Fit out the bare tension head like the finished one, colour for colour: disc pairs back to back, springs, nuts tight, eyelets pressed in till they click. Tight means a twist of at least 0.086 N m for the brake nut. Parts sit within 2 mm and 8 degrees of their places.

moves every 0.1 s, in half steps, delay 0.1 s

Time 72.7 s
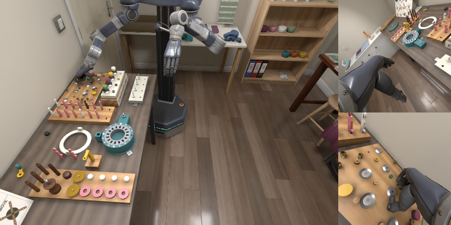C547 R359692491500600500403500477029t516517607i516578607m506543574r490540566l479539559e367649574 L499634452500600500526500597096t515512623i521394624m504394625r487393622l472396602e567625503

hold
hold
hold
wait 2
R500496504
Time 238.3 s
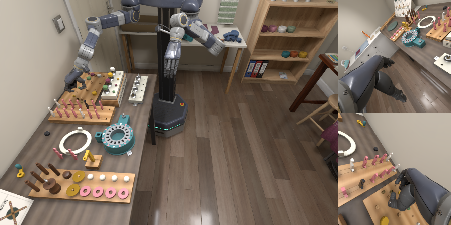C547 R366675448501600500410501457015t517526606i517568608m506543574r490540566l479539560e380615540 L499637453500600500526500596096t515512623i521394624m504394625r487393622l472396602e567628504

R503566504499518502500
R503540504499510502500
R501518503
hold
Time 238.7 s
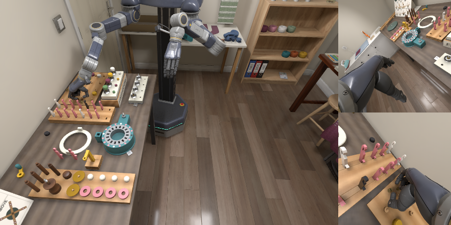C547 R366688448500600500405500467015t517526606i517568608m506543574r490540566l479539560e386623536 L499637453500600500526500596096t515512623i521394624m504394625r487393622l472396602e567628504

hold
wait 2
R501516503t500501500
R501532503t500503500i500497499m500500499
R501534503t500502500i500499500m500501500
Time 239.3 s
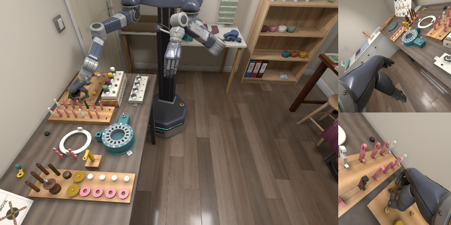C547 R366690448499600500406499467015t517526606i517568608m506543574r490540566l479539560e387624536 L499637453500600500526500596096t515512623i521394624m504394625r487393622l472396602e567628504

R501522503t500503499i500497499m500500499l500500499
R503510504t500500501i500500501m500500501l500499500
hold
Ri500501500
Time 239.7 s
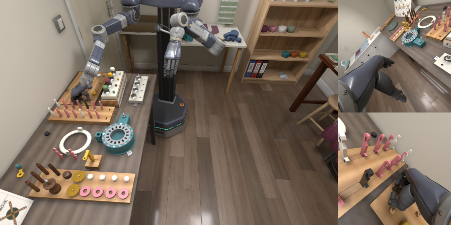C547 R366695448500600500406500467011t517529606i517566607m506543574r490540566l479539559e388627535 L499637453500600500526500596096t515512623i521394624m504394625r487393622l472396602e567628504

Rt500499500
Rl500501500
hold
R500498504
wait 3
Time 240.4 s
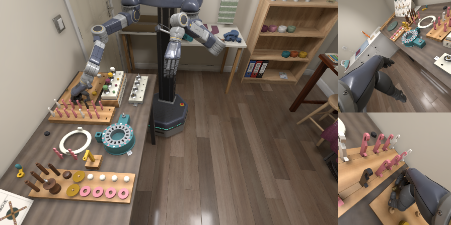C547 R366695448499600500406499467013t517527607i517567607m506543574r490540566l478539560e388627535 L499637453500600500526500596096t515512623i521394624m504394625r487393622l472396602e567628504

Rt500505500i500495501
hold
Ri501495500
Ri501494500
Rt501501500i501494500
